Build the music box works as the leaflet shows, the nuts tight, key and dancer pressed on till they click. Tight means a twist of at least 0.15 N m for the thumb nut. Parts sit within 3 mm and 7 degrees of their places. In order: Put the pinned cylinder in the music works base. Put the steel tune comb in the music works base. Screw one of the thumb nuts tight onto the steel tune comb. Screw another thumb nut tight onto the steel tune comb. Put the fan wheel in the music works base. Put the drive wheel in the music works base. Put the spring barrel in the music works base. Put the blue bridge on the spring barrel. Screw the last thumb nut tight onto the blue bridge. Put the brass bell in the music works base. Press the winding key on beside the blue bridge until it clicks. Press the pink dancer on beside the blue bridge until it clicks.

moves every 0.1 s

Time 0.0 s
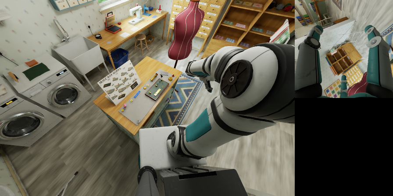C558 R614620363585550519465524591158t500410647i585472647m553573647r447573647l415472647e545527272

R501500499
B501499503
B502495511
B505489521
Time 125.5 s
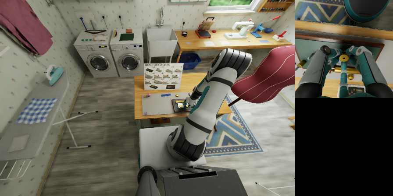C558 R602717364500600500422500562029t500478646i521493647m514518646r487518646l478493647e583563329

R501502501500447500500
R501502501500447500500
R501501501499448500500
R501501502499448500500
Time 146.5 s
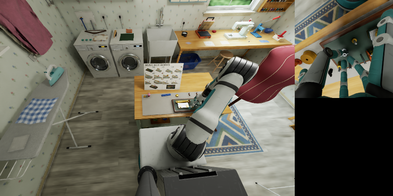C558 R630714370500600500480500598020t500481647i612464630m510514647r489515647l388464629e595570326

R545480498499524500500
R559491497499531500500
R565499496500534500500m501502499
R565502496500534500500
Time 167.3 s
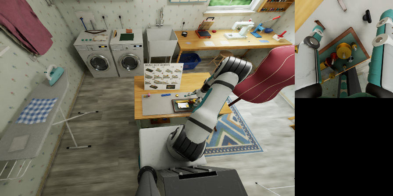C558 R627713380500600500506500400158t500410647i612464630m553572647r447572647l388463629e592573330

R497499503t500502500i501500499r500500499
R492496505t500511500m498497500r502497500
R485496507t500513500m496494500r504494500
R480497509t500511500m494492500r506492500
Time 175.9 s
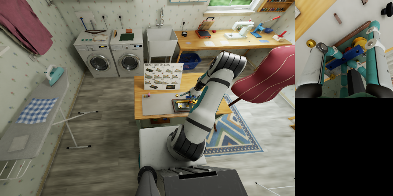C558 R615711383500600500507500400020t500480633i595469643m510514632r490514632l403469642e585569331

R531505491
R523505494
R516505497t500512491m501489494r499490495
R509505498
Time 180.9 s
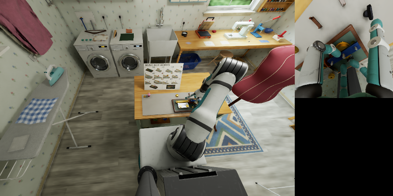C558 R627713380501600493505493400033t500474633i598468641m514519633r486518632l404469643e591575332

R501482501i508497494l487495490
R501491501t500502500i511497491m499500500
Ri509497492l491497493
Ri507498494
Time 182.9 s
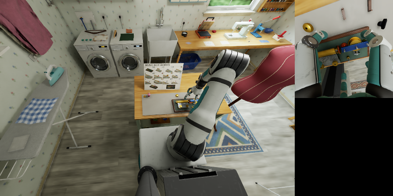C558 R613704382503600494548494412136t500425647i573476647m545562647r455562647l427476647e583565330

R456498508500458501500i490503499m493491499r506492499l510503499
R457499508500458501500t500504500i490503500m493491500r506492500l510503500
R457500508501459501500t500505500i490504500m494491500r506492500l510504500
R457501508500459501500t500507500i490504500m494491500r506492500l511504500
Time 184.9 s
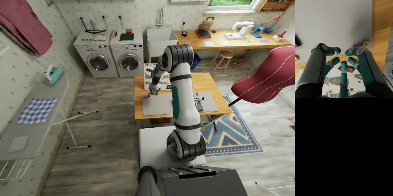C558 R516705397500600501450499587031t500473645i520494644m513517645r487518645l480494644e533562336

R456509508499458500500t500509497i490503495m494491495r507491495l510503495
R456514508499459500500t500500501i504498502m502503502r497503501l496499502
R458519508500461500500
R470525506500472501500
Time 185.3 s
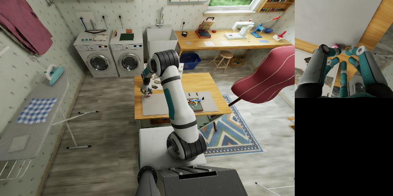C558 R498711399501600500410501544032t500474646i522493646m514519646r486519645l478493645e523570339

R484527504500485501500r497504502l495498502
R495523502500494500500
R500515501500498500500m501501500
R501508501
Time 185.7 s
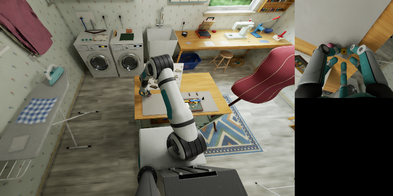C558 R495720400501600500406501535037t500473647i525492647m515521647r484521647l475492647e519577342

R501504502
hold
hold
hold
R501507500
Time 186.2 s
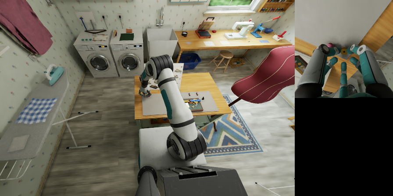C558 R495720400500600500407500536037t500473647i525492647m516521647r484521647l475492647e519578342

R501514501
R501517501
R501516501t500502500i499501500m499499500r501499500l502501500
R501514501t500505500i495502500m497496500r503496500l505502500
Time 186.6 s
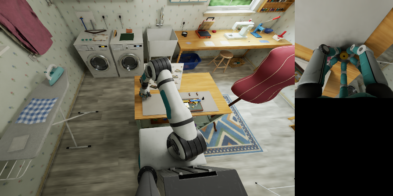C558 R495727400500600500407500536036t500474647i524492647m515521647r485521647l475492647e519582344

R501510501t500505500
R501507501t500505500i495502500m497496500r503496500l505502500
Rt500505500i495502500m497496500r503496500l505501500
Rt500505500i495502500m497496500r503496500l505501500
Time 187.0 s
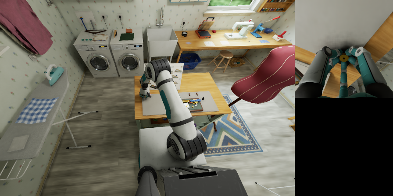C558 R495729400500600500407500536024t500481647i519494647m512516647r488516647l481494647e518584345

Rt500505500i495502500m496496500r503496500l505501500
Rt500501499i499500499m496495499r501499499l506502499
R501502501t500504498i494502497m497496497r504495497l505502497
Rt500508495i489503493m493491493r507491493l510503493
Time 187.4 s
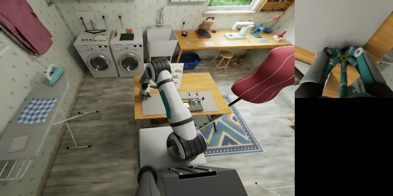C558 R495729400500600500407500536022t500482647i518494647m511515647r489515647l483494647e518584345

R501501501t500512494i483505491m490487490r510486491l515505491
R501499501m490487491l515505491
R501495501i484505491
R502488501r510488492
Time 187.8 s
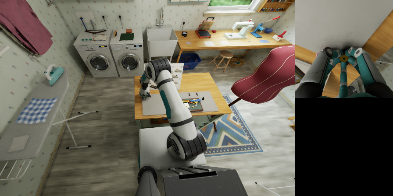C558 R495727400500600500407500536019t500483646i517495647m511514646r489514646l484495646e518583344

R503472501
R508458500500498500500
R523453498500495500500
R539458496499491500500
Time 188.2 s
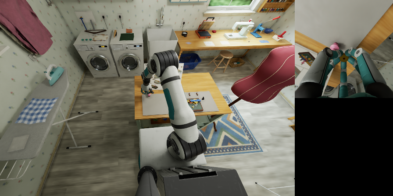C558 R502709399500600501405500531019t500483646i517495647m511514646r489514646l484495646e523570339

R552469495499489500500
R560480494499487500500
R564488493499487500500
R564493493500487500500
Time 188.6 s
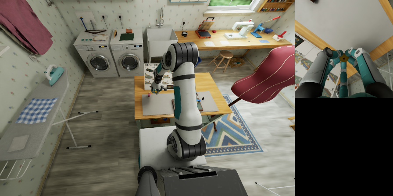C558 R527700396500600500401500512019t500483646i517495647m511514646r489514646l484495646e536559334

R564495493500487500500
R565496493500488499500
R565498493499488499500i484504491r511489492
R565499493499488499500
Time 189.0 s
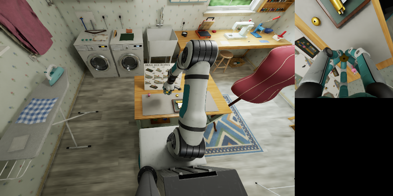C558 R555698392500600500400500493019t500483646i517495647m511514646r489514646l484495646e551556332

R565499493500488499500
R565500493500488500500
R565501493500488500500
R565502493500488499500
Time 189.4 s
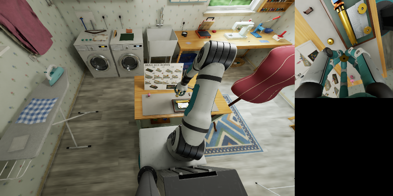C558 R583698388499600500403499475019t500483646i517495647m511514646r489515646l484495646e565556330

R565502493500488499500
R565503493500487499500
R565504493499487499500
R564505493499486499500
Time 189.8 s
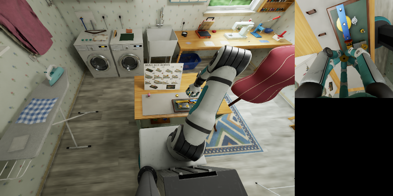C558 R611699384500600500410500457019t500483646i517495647m511514646r489515646l484495646e579560328

R564508493500486500500
R562511493500486500500
R551516495500488499500
R536520497500492499500
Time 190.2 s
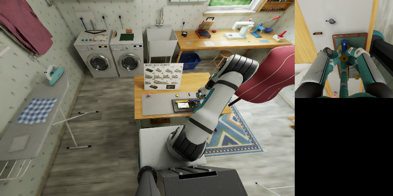C558 R634704381499600500419500441019t500483646i517495647m511514646r489515646l484495646e592568327

R519519499500496499500t500511494l514504492
R507516501
R502510502
R501506502
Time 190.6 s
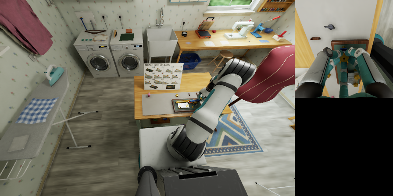C558 R637709381500600500421500439019t500483646i517495647m511514646r489515646l484495646e595574328

R501503502500500500500
hold
hold
R501504502
R501507502
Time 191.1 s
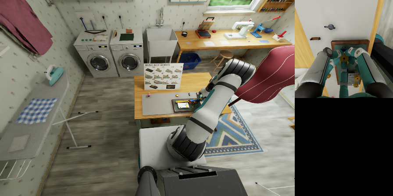C558 R637710381500600500421500439019t500483646i517495647m511514646r489515646l484495646e596574328

R502507502
hold
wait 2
R501503502
R501504502
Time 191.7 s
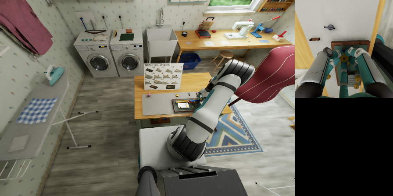C558 R637711381500600500421500439019t500483646i517495647m511514646r489515646l484495646e596575328

R501505502
R501505501
R501505501
R502505501
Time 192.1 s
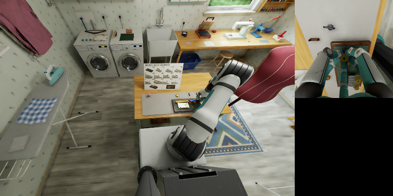C558 R637713381500600500421500439019t500483646i517495647m511514646r489515646l484495646e596576329

R502504502i483504490r509488492l514503492
hold
hold
hold
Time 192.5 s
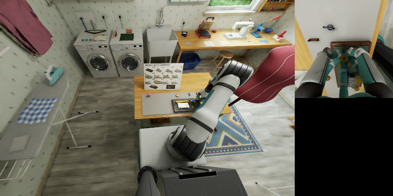C558 R637713381500600500421500439019t500483646i517495646m511514646r489514646l484494646e596577329

hold
R501502502500522500500t500509495i486503492m492489493r509491494l512503494
R501503502500544500500t500508496i488502493m493491494r508492495l510502495
R502504501500552500500t500507496i488502494m493492495r507493495l509502496
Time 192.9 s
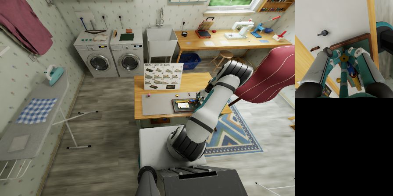C558 R637713381500600500403500476020t500483646i517494646m512515647r489515647l484495646e596577329

R502503501500552500500t500507497i489502495m493493495r506493496l508501496
R501503502500552500500t501506497i490502495m493493496
R501503502500552500500r505494496l507501497
R501503502500553500500m493494496
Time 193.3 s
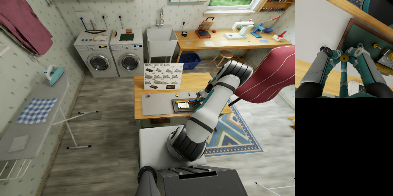C558 R637714381500600500414500552020t500483647i517494647m512515647r490515646l484495646e596577329

R501504502500553500500
R501504502500553500500r504494497
R502503502500553500500i490503495
R502503502500552501500t501506497
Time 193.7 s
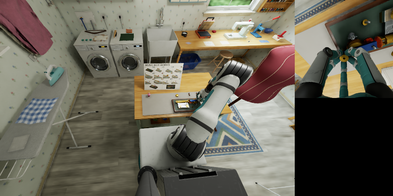C558 R637714381500600500477500597020t500482647i517494647m511515647r489515646l484494646e596577329

R502503502500552500500t501506497m494494496
R502503502500553500500
R501503502500553500500
R502503502500553500500
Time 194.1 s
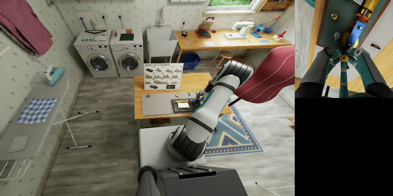C558 R637714381500600500553500585020t500482647i517494647m511514646r489514646l484494647e597577329

R502503502500552500500
R502503502500552500500
R502503502500553500500
R502503502500553500500
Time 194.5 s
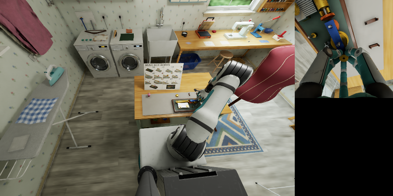C558 R637714381500600500598500522020t500482647i517494647m511514646r489514647l483494647e597577329

R502503502500553500500
R502503502500553500500
R502503502500552500500
R502503502500552499500
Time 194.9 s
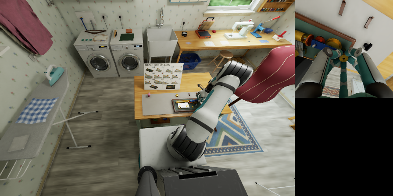C558 R637714381500600500585500447020t500482647i517494646m511514646r488514647l483494647e597577329

R502503502500553499500
R502503502500553500500
R502503502500553500500
R502504502500553500500i492502496m496495497r505495497l507502496
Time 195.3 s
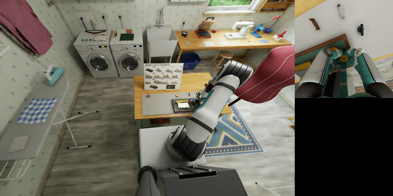C558 R637714381500600500521500402020t500482647i517495646m510515646r488515647l483494647e597577329

R502503502500552500500t500503499i497501499m498498499r502498499l503501499
R502503501500552500500t500499500i500499500m500499500r500499500l500499500
R502503501500539500500i501500500m500500499r499500500l500499500
R501504501500518500500t500498500i501499500l499499500
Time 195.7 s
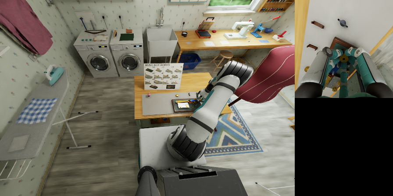C558 R637714381500600500459500409023t500481647i517494647m512515647r487516648l481494647e597577329

Ri502500500m500501500r500500499
Rt500497500i502499500m501502500r499501499l498499500
Rt500497500i503499500m501503500r498503499l497498499
Rm501503500l498499500
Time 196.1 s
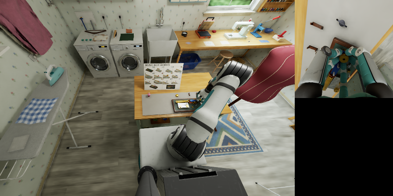C558 R637714381500600500458500409028t500478647i520493646m513517646r486517646l479493647e597577329

R501501501500495500500m501501500r499501500l498499500
R501501501500476500500r501500500l499500500
R502502502500457500500
R502502502500449500500
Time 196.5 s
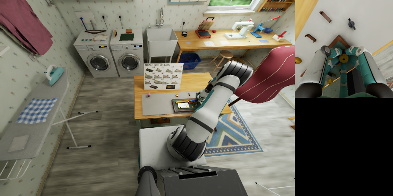C558 R637714381500600500500500400029t500478647i521493647m513518647r486518646l478493647e597577329

R501501502500448500500
R501501501500447500500
R501502501500447500500
R502502501500448500500
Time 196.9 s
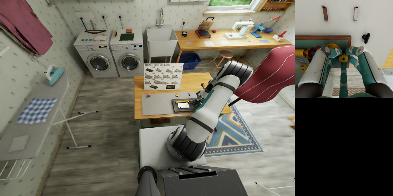C558 R637714381500600500571500430029t500478647i521493647m513518647r486518646l478493647e597577329

R501502502500448500500
R501502502500447500500
R501502501499447500500
R502501501499447500500
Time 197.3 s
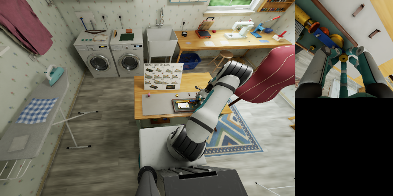C558 R637714381500600500600500501029t500478647i521493647m513518647r486518646l478493647e597577329

R501501502500448500500
R501502502500448500500
R501502501500447500500
R501502501500447500500
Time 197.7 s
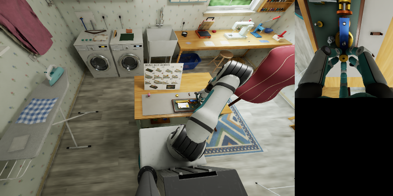C558 R637714381500600500569500572029t500478647i521493647m513518647r486518646l478493647e596577329

R501501501500448500500
R502501502499448500500
R502501502499447500500
R501502502500447500500
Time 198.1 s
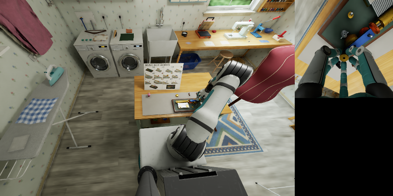C558 R637714381500600500497500600029t500478647i521493647m513518647r486518646l478493647e596577329

R501502501500448500500
R501502501500448500500
R501501502499447500500
R501501502499447500500
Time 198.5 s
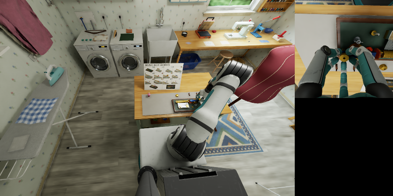C558 R637714381500600500427500569029t500478647i521493647m513518647r486518646l478493647e596577329

R501502502500447500500
R501502501500448501500
R502502501500448500500
R502502501500447500500t500501500i499501500m499499500l501501500
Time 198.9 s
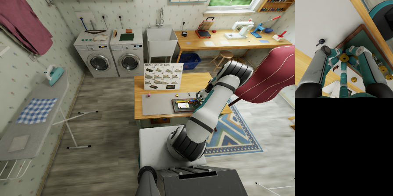C558 R637714381500600500400500497029t500478647i521493647m513518647r486518646l478493647e596577329

R501502501500447500500t500505500i496502500m497497500r503497500l504502500
R501501501500448500500i495502500m497496500l505502500
R501501501500463500500t500505500i495501500m497496500r503497500l505502500
R502501502500484500500i495501500m500499500r503496500l505502500
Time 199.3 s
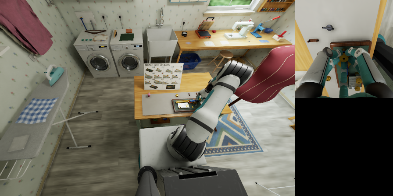C558 R637714381500600500421500439023t500482647i518495647m511516647r488516647l482494647e596577329

Ri497501498m498497498r502498498l503501498
R501502502t500505497i493502496m495493496r505494496l507502496
Rt500507496i490503494m493490494r507491494l510503494
Rt500506496i491502495m494491495r506493495l509502495
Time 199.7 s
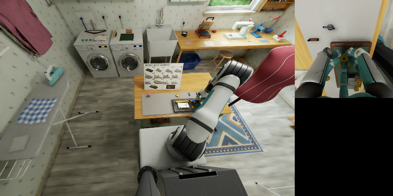C558 R637714381500600500421500438021t500483647i517495647m511515647r489515646l483495647e596577329

R501502502500507500500t500505497i492502496m495493496r505494496l507502496
R501502502500526500500i493502496m495494496
R501501502500544500500t500504498r504495497l506501497
R501501502500552500500t500505498r504494497l507501497
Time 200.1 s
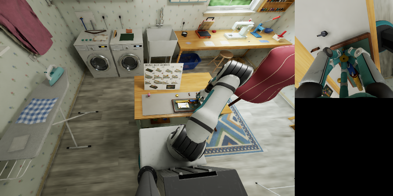C558 R637714381500600500402500479021t500483646i517494647m512515647r490515646l483495646e596577329

R502501502500553500500m493494496
R502501502500553500500
R502502502500553500500
R501502502500552500500
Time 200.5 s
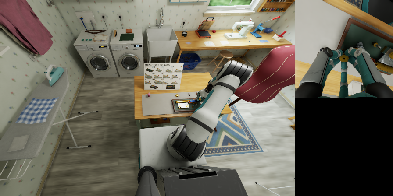C558 R637714381500600500417500555021t500483647i517494646m512515647r490515646l483495646e596577329

R501501502500552500500
R502501502500553500500i493504497m494495497r503494497l507500497
R502501503500553500500
R502501503500553500500
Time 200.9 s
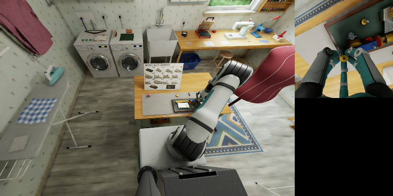C558 R637714381500600500480500598021t500482647i517494647m511515647r489515646l483494647e596577329

R502502502500553500500
R502502502500552500500
R502501502501552500500
R502502502501553500500
